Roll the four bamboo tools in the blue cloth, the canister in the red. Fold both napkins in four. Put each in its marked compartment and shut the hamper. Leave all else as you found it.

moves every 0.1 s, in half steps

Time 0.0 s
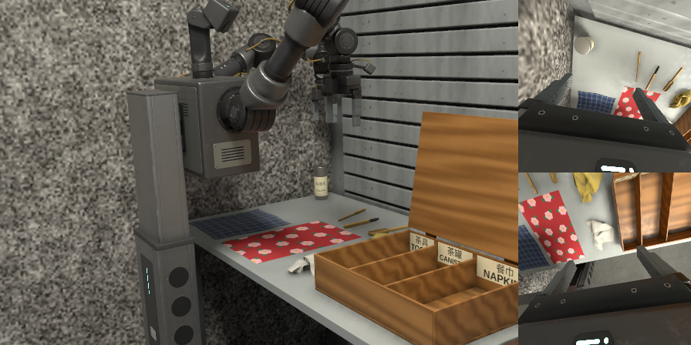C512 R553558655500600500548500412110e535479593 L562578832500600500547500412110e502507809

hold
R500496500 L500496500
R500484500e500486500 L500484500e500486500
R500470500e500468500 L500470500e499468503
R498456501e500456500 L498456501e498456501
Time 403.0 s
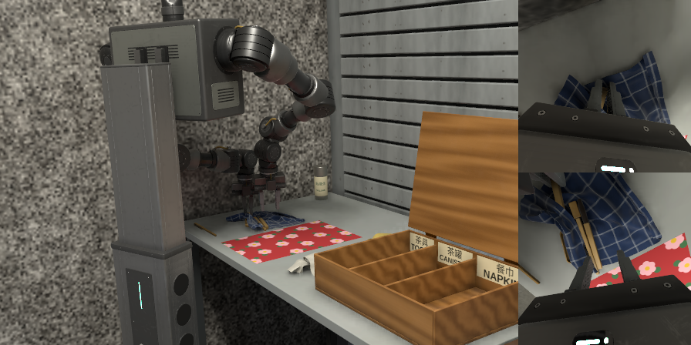C512 R501647769499599513599499517044e545547727 L482660803501600500600499500011e421592756

R418500469505512502500
R422500471505510502500
R432500475504508500500
R448500482503506501500e471514509
R463502486503506501500e479508507
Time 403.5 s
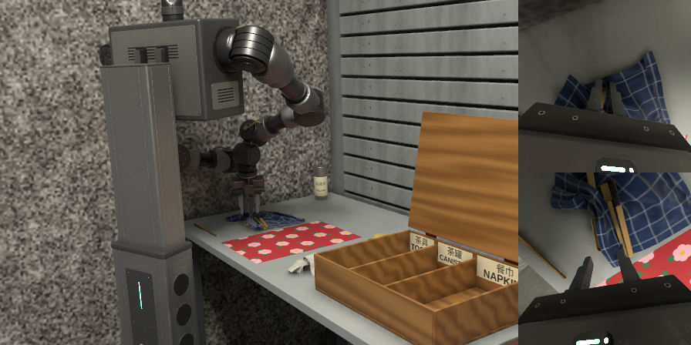C512 R484647762499599517600499509044e537553728 L482660803501600500600499500011e421592756

R482500493e491504504
hold
hold
hold
hold
R497506503498500501468
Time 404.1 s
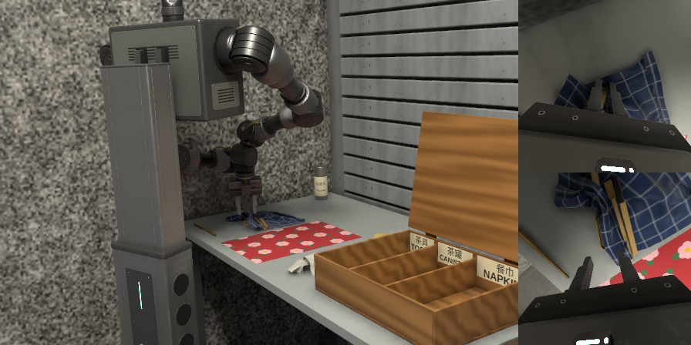C512 R482647762499598518600499508044e536554729 L482660803501600500600499500011e421592756

R493512510497502499500
R489520514497504499500
R486524517497504499500
R486526517496504500500
R486524517496504500500
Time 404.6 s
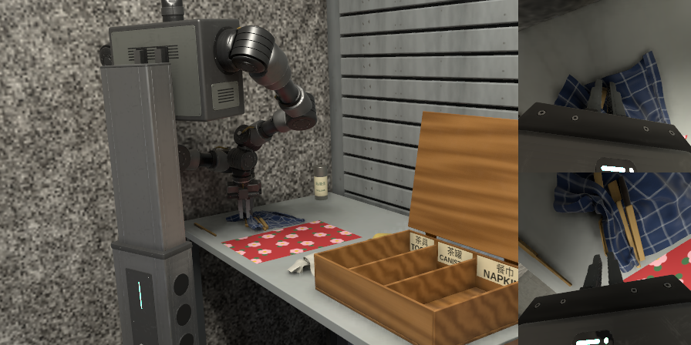C512 R480651765500599515600499505012e530556730 L482660803501600500600499500011e421592756

R486522517496504502500
R488520516498504501500
R491514510
R494510507500502500500
hold
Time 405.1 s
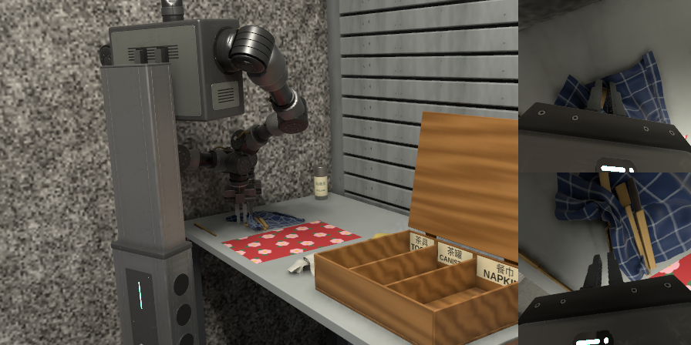C512 R477657769500599513600500502012e524559732 L482660803501600500600499500011e421592756

hold
hold
R503500501
R507500501
R511500500
R511500500
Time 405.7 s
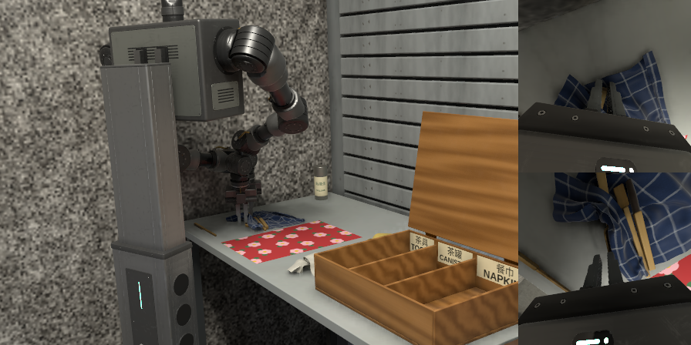C512 R478657769500599513600500502012e524559731 L482660803501600500600499500011e421592756

R511500500
R509500500
R509500500
R504500500
hold
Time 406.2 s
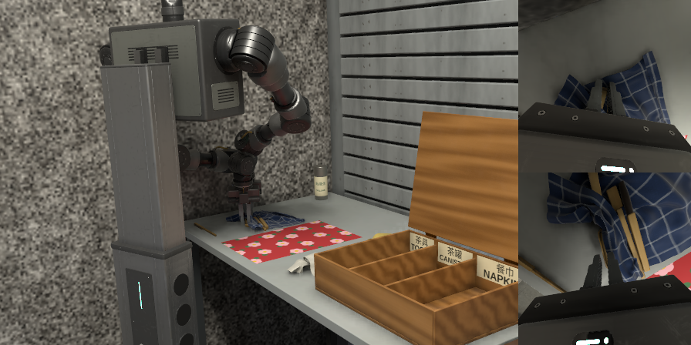C512 R480657769500599513600500502012e526558731 L482660803501600500600499500011e421592756

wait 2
R500502500
R500504500
R500506500
hold
R499504498
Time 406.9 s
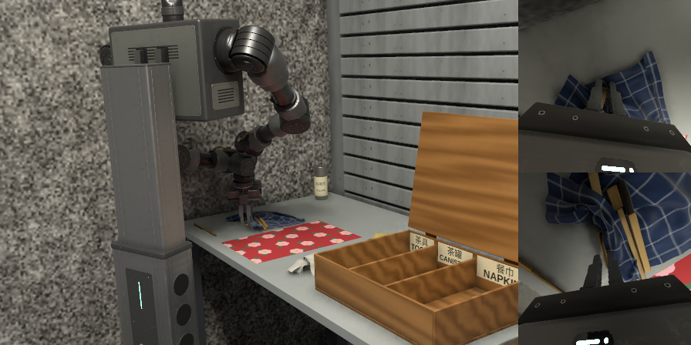C512 R480658769500599513600500502012e525559731 L482660803501600500600499500011e421592756

R499506498
R500506500
R500504500
R500504500
R500504500
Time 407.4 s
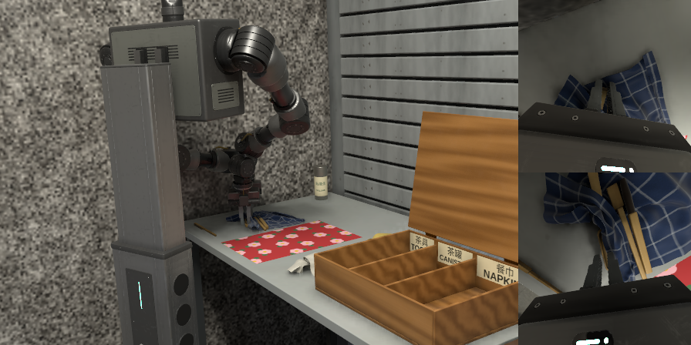C512 R480659769500599513600500502012e525559730 L482660803501600500600499500011e421592756

hold
hold
hold
hold
hold
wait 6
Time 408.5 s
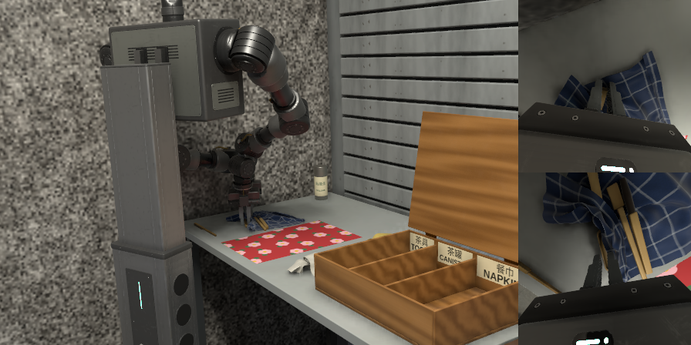C512 R480659769500599513600500502012e525560730 L482660803501600500600499500011e421592756

hold
hold
hold
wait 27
R497498499500500500488
hold
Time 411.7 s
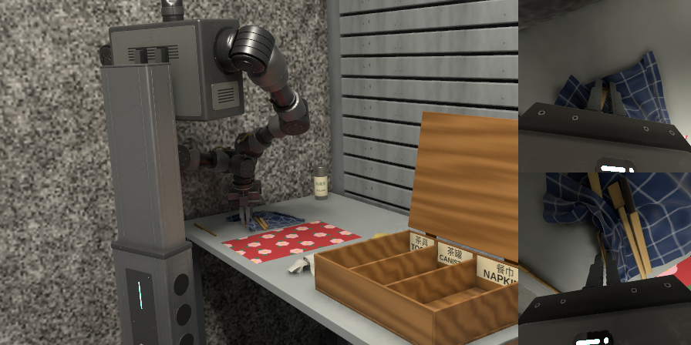C512 R480659769500599513600500502007e525560730 L482660803501600500600499500011e421592756

R497498499
hold
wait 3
L500500500500500500515
hold
hold
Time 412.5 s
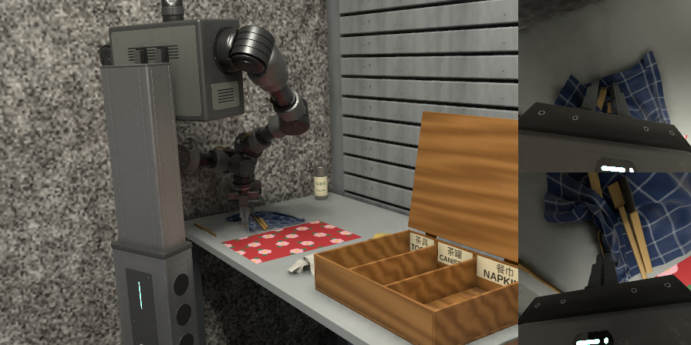C512 R480659769500599513600500502002e525560730 L482660803501600500600499500026e421592756

hold
hold
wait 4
L500504500
L500508500
L500508500
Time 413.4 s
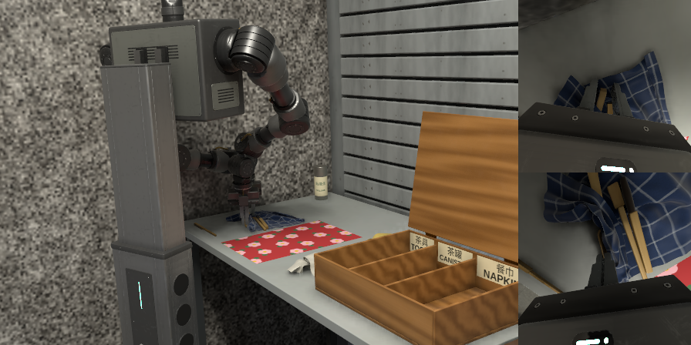C512 R480659769500599513600500502002e525559730 L482661803500600500600500500026e421592756

L500506500
L500506500
hold
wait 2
R498498496
R499498492
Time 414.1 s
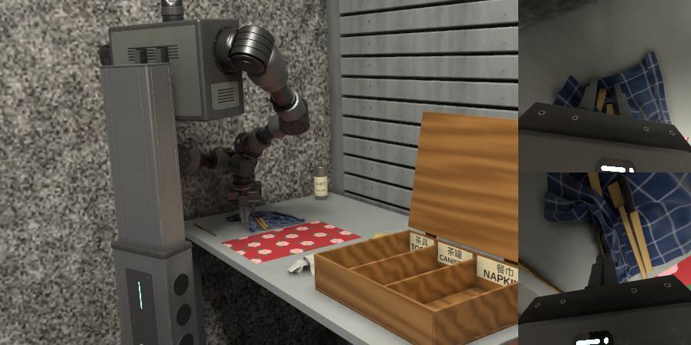C512 R480659768500599513600500502002e525560730 L482661803500600500600500500026e422592757

R501498488 L500504500
R503498488
R501498488e505494502
R500498489e503494503
R500498489e504498500
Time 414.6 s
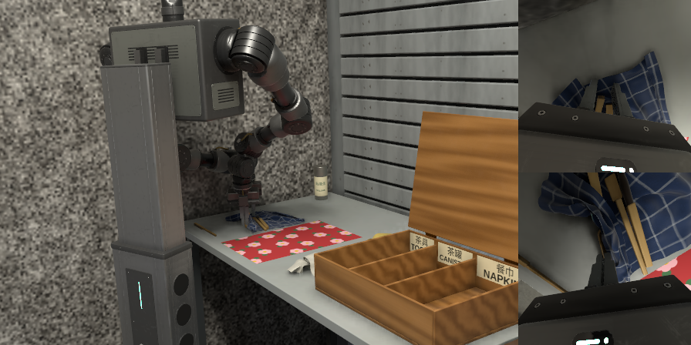C512 R480658765500599513600500502002e527559730 L482661803500600500600500500026e422592757

R500498489e505502496
R501498488e505502496
R501498488e505502496
R501498488e505504496
R500498489
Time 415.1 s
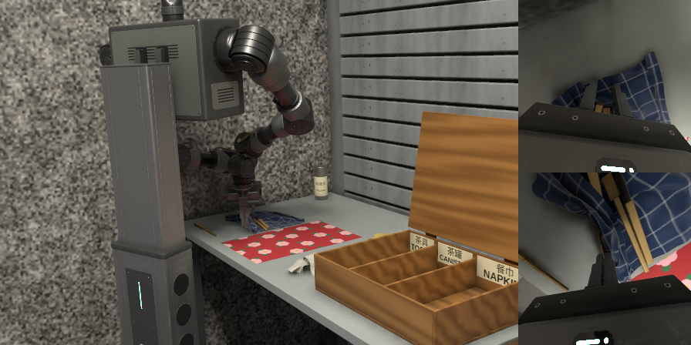C512 R480658762500599513600500502002e528559729 L482661803500600500600500500026e422592757

R500498489
R501498487
R501498488
R500500489
R500500489
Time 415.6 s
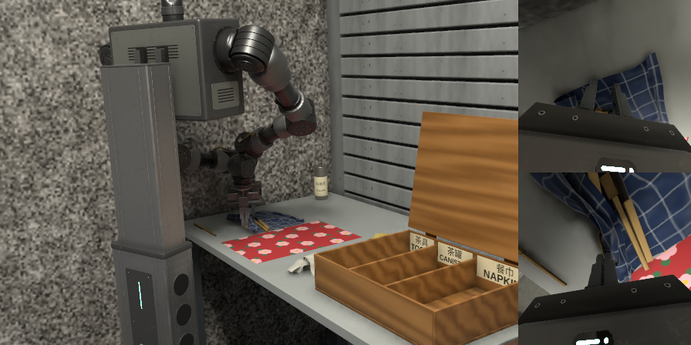C512 R480657759500599513600500502002e530560727 L482661803500600500600500500026e422592757

R501500487
R501500488
R501500488
R500500489
R500500489
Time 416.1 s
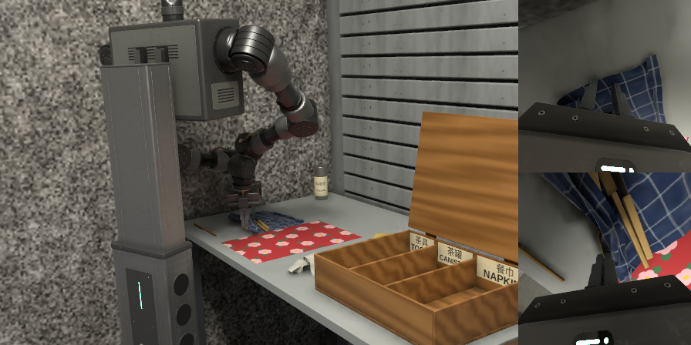C512 R480657756500599513600500502002e531561726 L482661803500600500600500500026e422592757

R500500489
R501500488
R501500487
R501500487
R501500488
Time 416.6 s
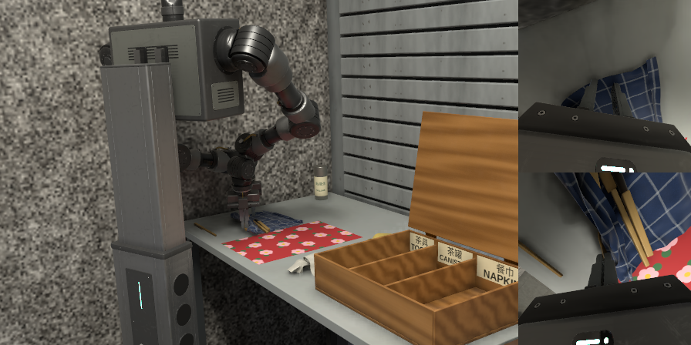C512 R480657753500599513600500502002e533562725 L482661803500600500600500500026e422592757

R501502488
R501502488
R499500487
R499500487
R501500487
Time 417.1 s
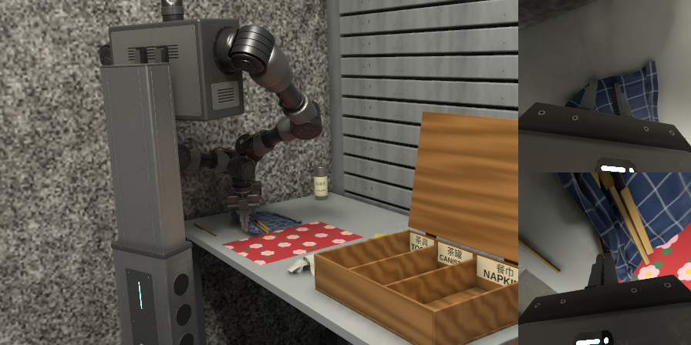C512 R480657750500599513600500502002e534562723 L482661803500600500600500500026e422592757

R501500487
R501500487
R501500487
R501500487
R501500502
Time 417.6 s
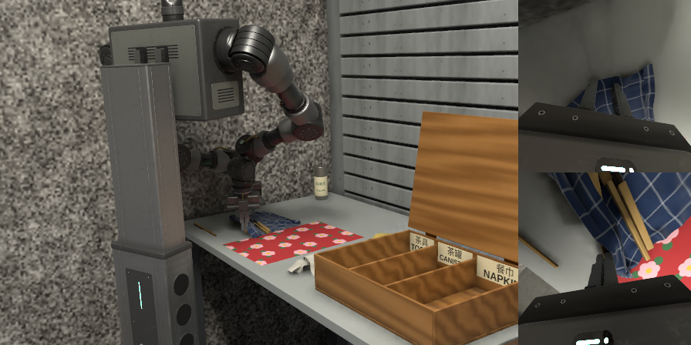C512 R480657747500599513600500502002e535563722 L482661803500600500600500500026e422592757

hold
hold
hold
hold
hold
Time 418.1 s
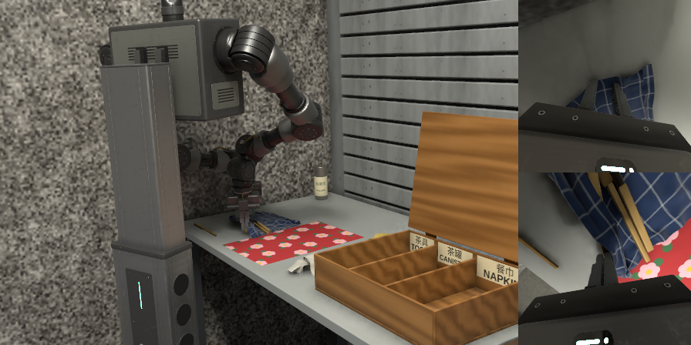C512 R480657748500599513600500502002e535563722 L482661803500600500600500500026e422592757

hold
hold
L498506501
hold
L498508501
hold
L498510501
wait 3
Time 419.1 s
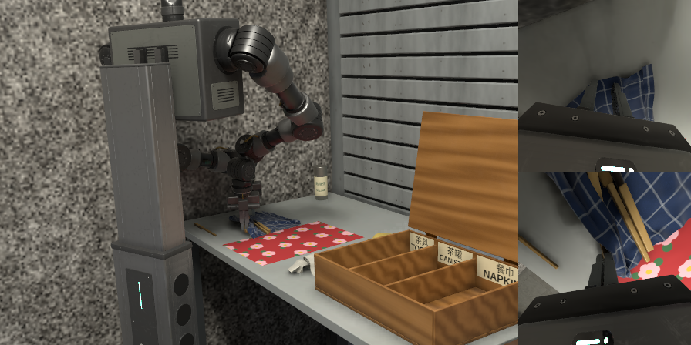C512 R480657748500599513600500502002e535563722 L482662803500600500600500500026e422592757

R499500498
R498498496497502499500
R498498495497504499500
R498496495500504500500
R497496493500504500500
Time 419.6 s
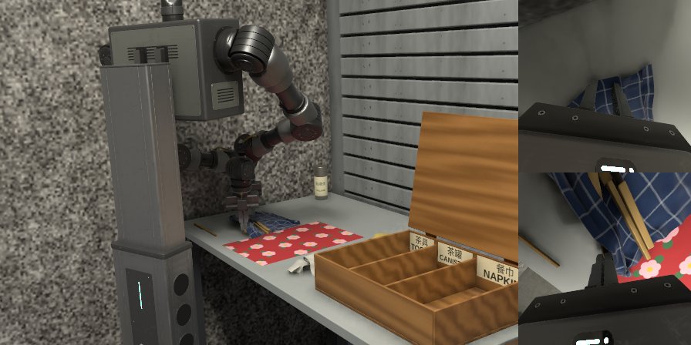C512 R479657747501599513600499500002e534563722 L482662803500600500600500500026e422592757

R499496492498504501500 L498508501
R497496493498504501500
R497496493498504501500
R497496493500504500500 L499510503
R496496491500504500500
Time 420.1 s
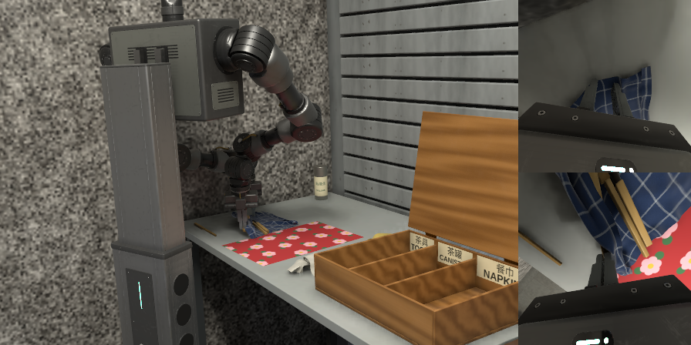C512 R478656746501599513600500496002e534564722 L483662803500600500600500500026e422592757

R498496490497504499500 L499508503
R498496490497504499500
R496496491498504501500
R500500500500500500500
R503502503
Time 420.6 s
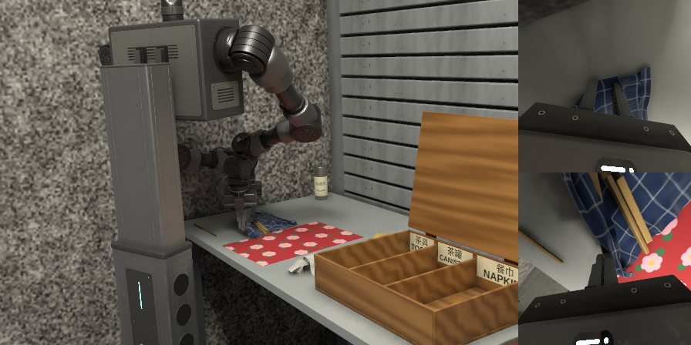C512 R478655745501599513600500495002e534564721 L483661802500600499600500500026e422592757

hold
R501502497498502501500
hold
R501500497
hold
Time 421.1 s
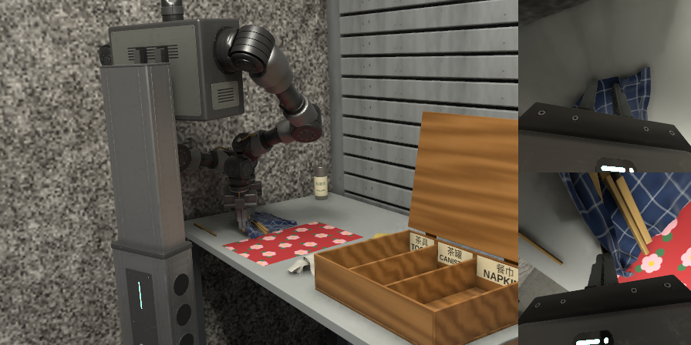C512 R478655745501599513600500494002e534564721 L483661802500600499600500500026e422592757

hold
hold
hold
hold
hold
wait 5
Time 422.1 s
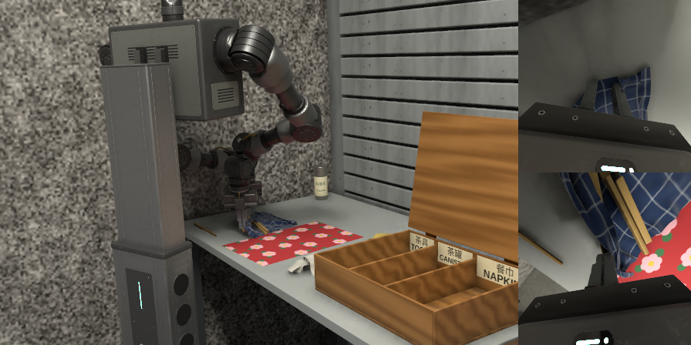C512 R478655745501599513600500494002e534564721 L483661802500600499600500500026e422592757

hold
hold
hold
hold
hold
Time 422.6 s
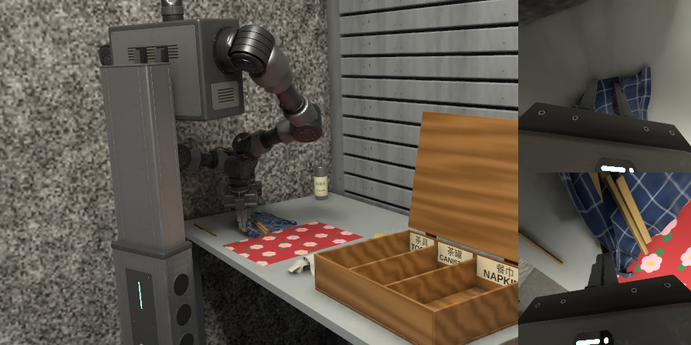C512 R478655745501599513600500494002e534564721 L483661802500600499600500500026e422592757

hold
hold
hold
hold
hold
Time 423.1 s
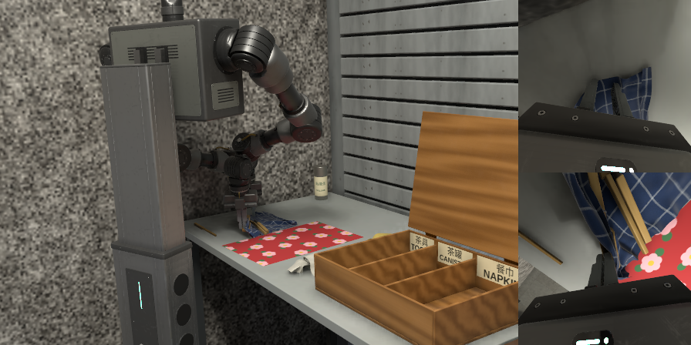C512 R478655745501599513600500494002e534564721 L483661802500600499600500500026e422592757

hold
hold
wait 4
R501504502498500501500
R501506506
R501508508496500502500
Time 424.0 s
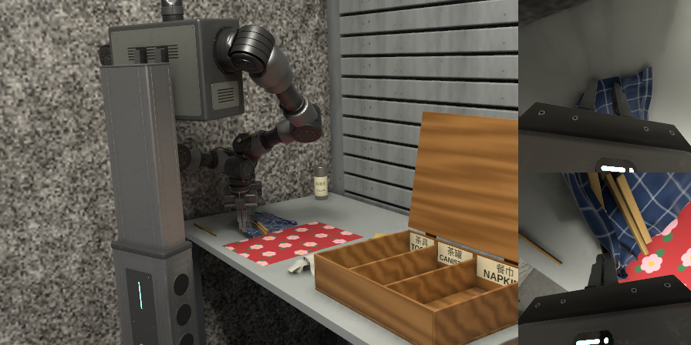C512 R478656745501599512600500494002e534564721 L483661802500600500600500500026e422592757

R500508511
R500508511 L499510503
R500508511
R500508511
R500508511
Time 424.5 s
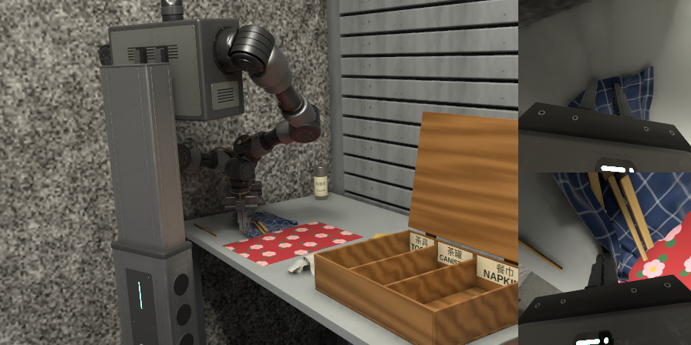C512 R478658748500599511600500494002e533565722 L483662803500600500600500500026e422591757

R501508513
R500506511
R501504508
hold
hold
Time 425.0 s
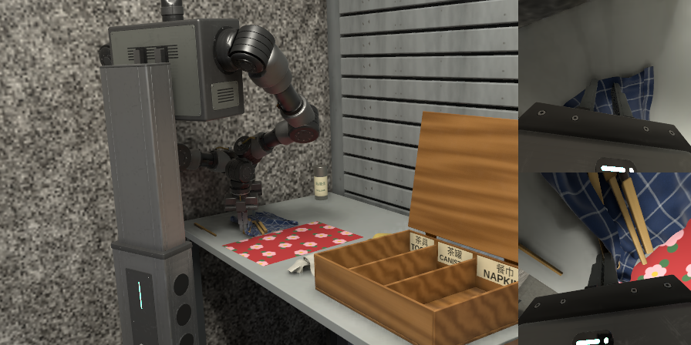C512 R479659750500599511600500494002e532565722 L483662803500600500600500500026e422591757

hold
hold
hold
R501502502
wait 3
R501502502500500500510
hold
hold
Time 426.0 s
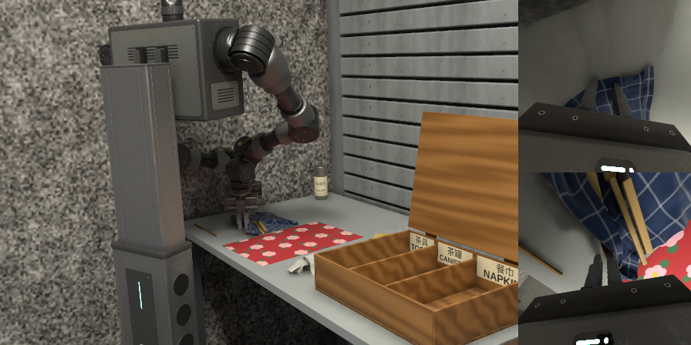C512 R479659750500599511600500494012e532565722 L483662803500600500600500500026e422591757

hold
hold
hold
R499498503
R499492503
